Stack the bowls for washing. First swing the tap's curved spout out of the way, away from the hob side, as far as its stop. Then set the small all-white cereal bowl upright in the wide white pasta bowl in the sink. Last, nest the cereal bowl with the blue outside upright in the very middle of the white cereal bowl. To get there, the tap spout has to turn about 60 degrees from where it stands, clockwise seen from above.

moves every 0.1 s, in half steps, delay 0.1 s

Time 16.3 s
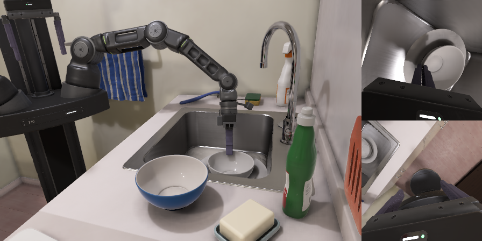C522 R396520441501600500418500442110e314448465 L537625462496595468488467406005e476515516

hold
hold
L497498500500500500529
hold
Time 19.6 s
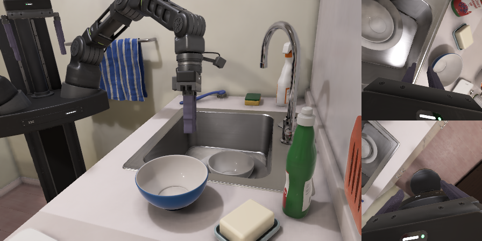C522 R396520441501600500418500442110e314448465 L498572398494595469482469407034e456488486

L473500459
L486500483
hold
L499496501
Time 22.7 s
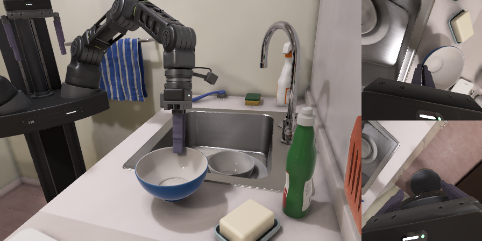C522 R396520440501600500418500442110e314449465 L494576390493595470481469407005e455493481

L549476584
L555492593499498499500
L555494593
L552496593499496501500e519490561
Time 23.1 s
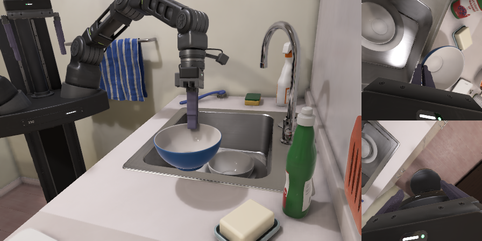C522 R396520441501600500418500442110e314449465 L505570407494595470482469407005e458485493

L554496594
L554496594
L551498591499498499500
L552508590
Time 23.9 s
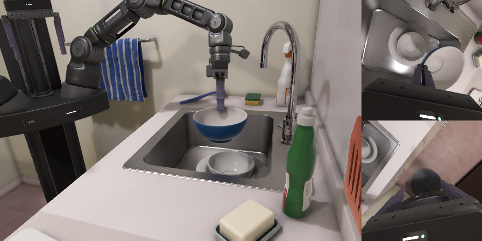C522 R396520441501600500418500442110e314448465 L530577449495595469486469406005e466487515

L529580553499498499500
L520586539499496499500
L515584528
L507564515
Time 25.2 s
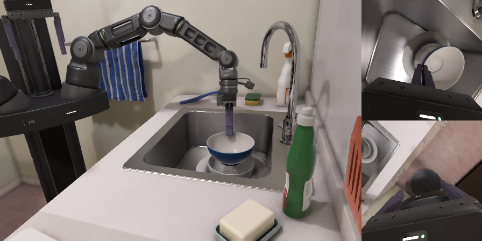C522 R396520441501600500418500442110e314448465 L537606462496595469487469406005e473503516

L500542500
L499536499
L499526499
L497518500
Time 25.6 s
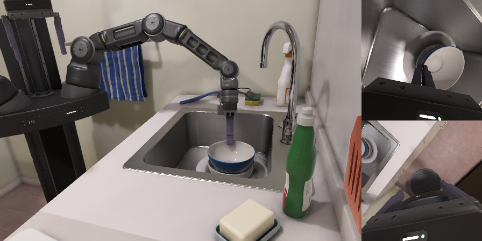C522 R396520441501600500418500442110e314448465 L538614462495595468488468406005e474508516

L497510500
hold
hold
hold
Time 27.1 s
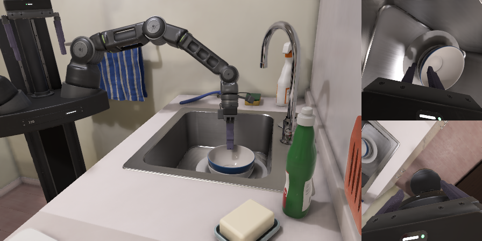C522 R396520441501600500418500442110e314448465 L538618462495595468488468406034e475511515

L500466511500500500540
L500442517500500500540
L500424520500500500540e489454523
L500412520500500500540e485450524
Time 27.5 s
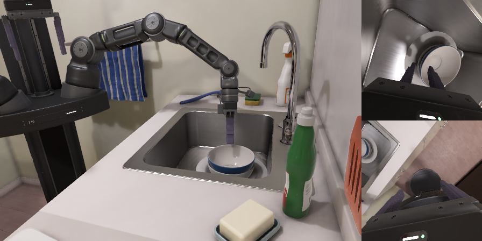C522 R396520441500600500418500442110e314448465 L538611464495595468488468406042e474506517

L500408517500500500539
L499410513
L499418510
L499438507
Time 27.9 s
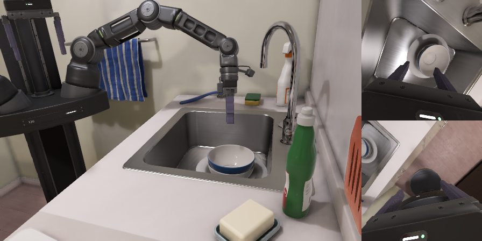C522 R396520441500600500418500442110e314448465 L539590468496595468488468406082e469493522

L499460504
L497482503
L499492501
hold
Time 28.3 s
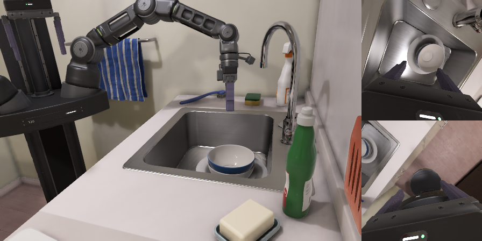C522 R396520441500600500418500442110e314448465 L539583469495595468488468406090e468491522

hold
hold
hold
hold
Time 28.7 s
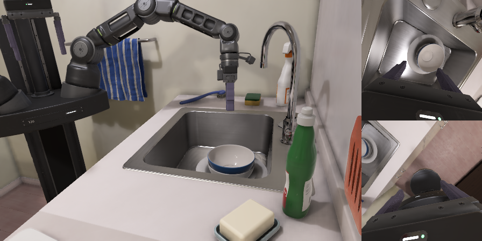C522 R396520441501600500418500442110e314448465 L539583469495595468488468406090e468491522

hold
hold
hold
hold
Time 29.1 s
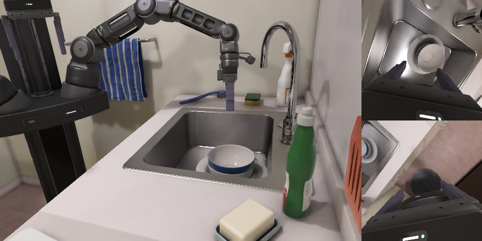C522 R396520441501600500418500442110e314448465 L539583469495595468488468406090e468491522

done
